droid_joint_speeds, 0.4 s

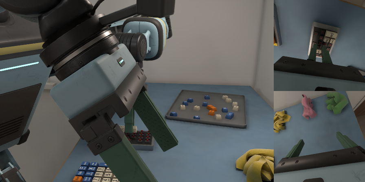R joints -24 146 61 79 -71 56 18, 690 -207 209, 52 22 -83, 39 -92 1, 110. L joints 138 44 -101 126 -81 84 -75, 409 168 50, 0 0 -100, -43 90 0, 17. Torso joints 341. Base. Camera 805 -443 363, -50 82 -28, 85 52 1

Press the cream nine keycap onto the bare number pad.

[0.00, 0.00, 0.00, 0.00, 0.00, 0.00, 0.00, 0.00, -0.05, 0.01, -0.02, 0.02, -0.08, -0.05, 0.01, 0.89, 0.000, 0.000, 0.000, 0.000]
